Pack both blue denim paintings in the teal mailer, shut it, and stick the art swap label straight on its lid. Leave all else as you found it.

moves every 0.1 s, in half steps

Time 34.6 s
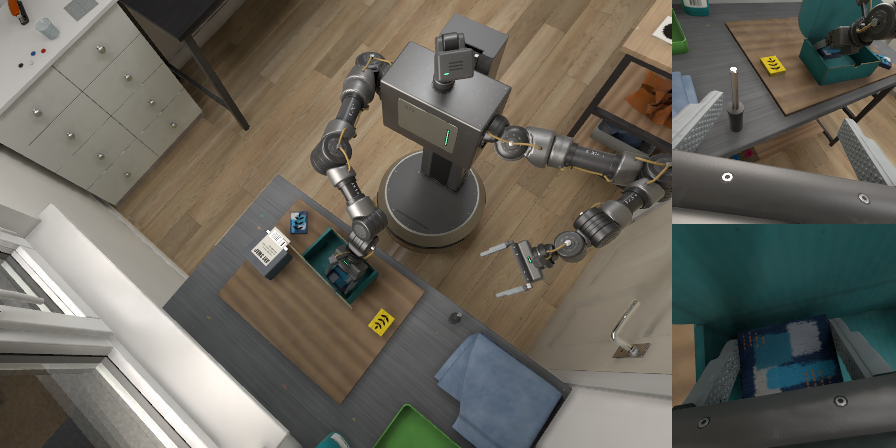C570 R448855317452574453430500571083e454781399 L563812314413542476474500597110e673787372

R496542495
R499530498
R500520500
R501512502
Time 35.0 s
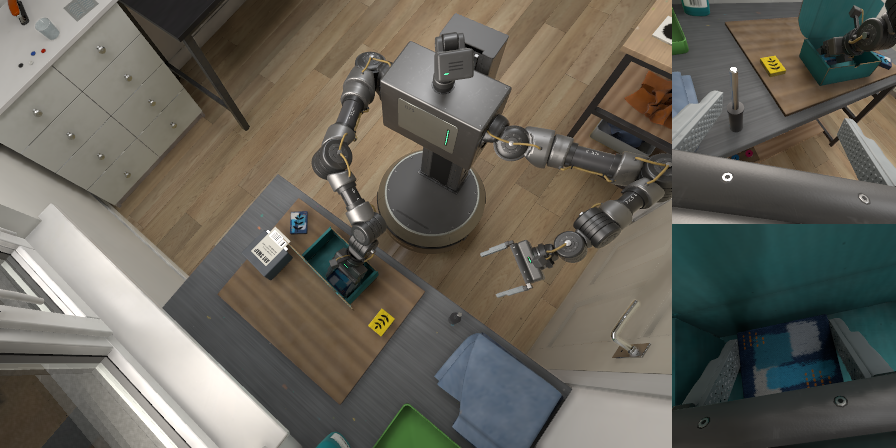C570 R448862317452574453429500571083e454786398 L563812314413542476474500597110e673787372

R500508500500500500510
R500504500500500500508
hold
hold
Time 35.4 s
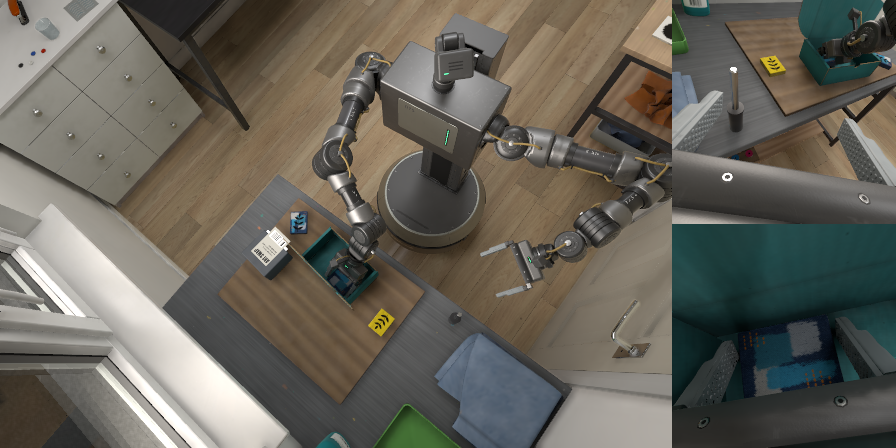C570 R448863317452574453429500571091e454786398 L563812314413542476474500597110e673787372

hold
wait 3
R498494501
R498486501
R501474502
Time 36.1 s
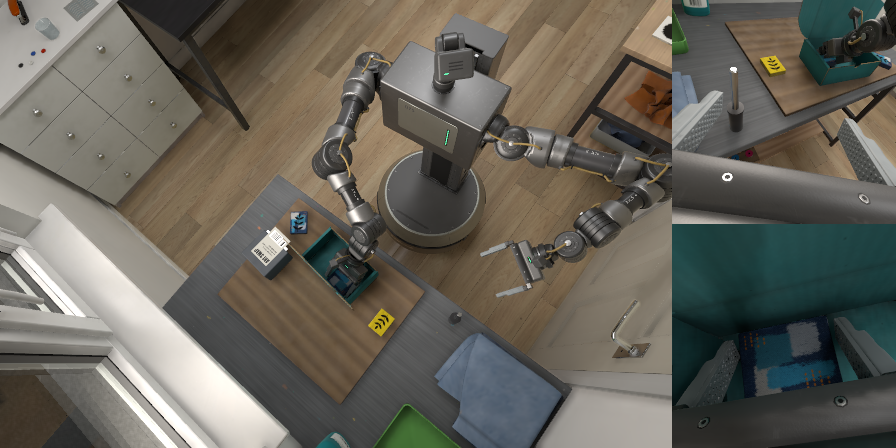C570 R448862317452574453429500571091e454786398 L563812314413542476474500597110e673787372

R503462500
R506440501
R510422502
R507410518502496499500e493430523
